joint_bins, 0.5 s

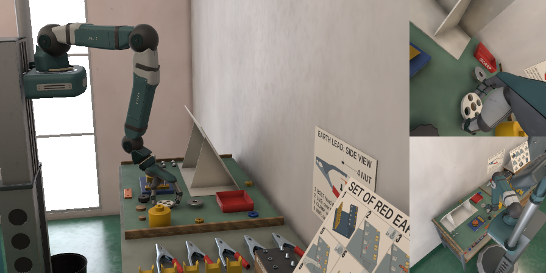R joints 30 83 113 -54 -15, 405 -196 33, -5 -15 -99, 95 -31 0, 56, tips 15 8 125, 24 79 126, 6 80 125. Torso joints 903. Base. Camera 236 -1801 685, 18 95 -25, 98 -19 -1

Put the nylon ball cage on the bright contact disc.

128 128 128 128 128 100 129 138 127 127 121 127 128 122 127 128 128 128 128
